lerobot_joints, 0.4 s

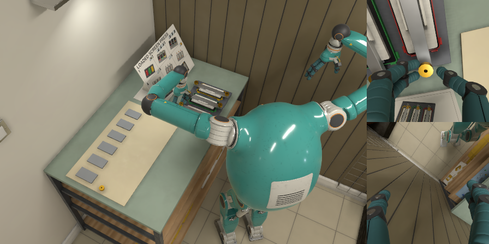R joints -17 109 63 122 -55 106 137, 267 -350 1153, 0 0 -100, 0 100 0, 126, tips 0 -75 146, 12 74 147, -12 74 147. L joints 74 68 -70 96 -94 79 167, 488 292 862, 0 -1 -100, -54 84 -1, 28, tips 0 23 145, 12 -22 147, -12 -22 146. Torso joints 471. Base. Camera -711 571 2262, 60 -15 -79, -23 -97 0
{"right_j1.pos": -16.9, "right_j2.pos": 109.4, "right_j3.pos": 62.7, "right_j4.pos": 121.8, "right_j5.pos": -55.1, "right_j6.pos": 106.1, "right_j7.pos": 137.2, "right_grip.pos": 100, "right_thumb_x.pos": 0.0, "right_thumb_y.pos": -74.9, "right_thumb_z.pos": 145.6, "right_index_x.pos": 11.5, "right_index_y.pos": 73.6, "right_index_z.pos": 146.7, "right_middle_x.pos": -11.5, "right_middle_y.pos": 73.6, "right_middle_z.pos": 146.7, "left_j1.pos": 74.3, "left_j2.pos": 67.9, "left_j3.pos": -69.5, "left_j4.pos": 95.7, "left_j5.pos": -94.2, "left_j6.pos": 78.8, "left_j7.pos": 166.9, "left_grip.pos": 22, "left_thumb_x.pos": 0.0, "left_thumb_y.pos": 23.4, "left_thumb_z.pos": 145.1, "left_index_x.pos": 11.5, "left_index_y.pos": -21.8, "left_index_z.pos": 146.9, "left_middle_x.pos": -11.5, "left_middle_y.pos": -21.7, "left_middle_z.pos": 146.5, "t1.pos": 471.3, "forward.pos": 0.0, "left.pos": 0.0, "turn_left.pos": 0.0}

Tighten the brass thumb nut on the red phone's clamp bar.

{"right_j1.pos": -17.0, "right_j2.pos": 109.4, "right_j3.pos": 62.6, "right_j4.pos": 121.8, "right_j5.pos": -55.1, "right_j6.pos": 106.0, "right_j7.pos": 137.1, "right_grip.pos": 100, "right_thumb_x.pos": 0.0, "right_thumb_y.pos": -74.9, "right_thumb_z.pos": 145.6, "right_index_x.pos": 11.5, "right_index_y.pos": 73.6, "right_index_z.pos": 146.8, "right_middle_x.pos": -11.5, "right_middle_y.pos": 73.6, "right_middle_z.pos": 146.8, "left_j1.pos": 75.2, "left_j2.pos": 68.1, "left_j3.pos": -71.0, "left_j4.pos": 95.6, "left_j5.pos": -93.6, "left_j6.pos": 78.1, "left_j7.pos": 162.8, "left_grip.pos": 15, "left_thumb_x.pos": 0.0, "left_thumb_y.pos": 19.4, "left_thumb_z.pos": 145.1, "left_index_x.pos": 11.5, "left_index_y.pos": -15.8, "left_index_z.pos": 146.9, "left_middle_x.pos": -11.5, "left_middle_y.pos": -16.7, "left_middle_z.pos": 146.5, "t1.pos": 471.7, "forward.pos": 0.0, "left.pos": -0.1, "turn_left.pos": 0.0}
